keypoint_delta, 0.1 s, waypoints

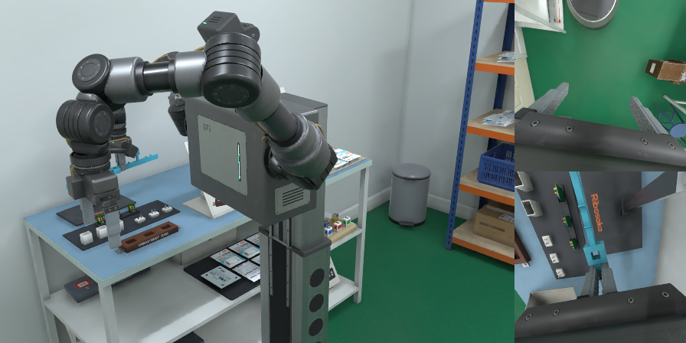R -529 738 1891, 0 100 0, -75 0 67, 7. L -301 470 891, 0 100 0, 61 0 -79, 110. Base. Camera 1703, -1 38 93, 100 2 0

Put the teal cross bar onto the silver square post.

R457458501495501505506500496 L500501500 B500500499
